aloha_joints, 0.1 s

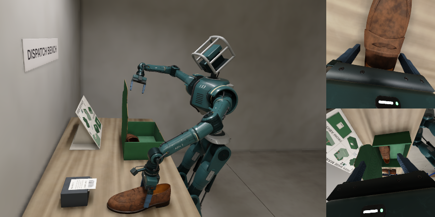R joints 125 71 -121 84 -54 77 -85, 489 -381 342, 18 47 -87, -98 -1 -21, 90. L joints 79 57 -113 56 104 -51 -2, 525 516 49, 16 1 -99, 3 -100 0, 110. Torso joints 448. Base. Camera 687 1341 733, -23 -93 -29, -97 21 10
[1.376, 0.990, -1.971, 0.971, 1.819, -0.886, -0.035, 1.00, 2.177, 1.235, -2.115, 1.473, -0.936, 1.348, -1.482, 0.82, 0.448, 0.000, 0.000, 0.000]

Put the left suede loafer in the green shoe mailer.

[1.350, 0.959, -2.005, 0.927, 1.867, -0.842, -0.062, 1.00, 2.178, 1.236, -2.115, 1.474, -0.937, 1.347, -1.481, 0.82, 0.448, 0.000, 0.000, 0.000]
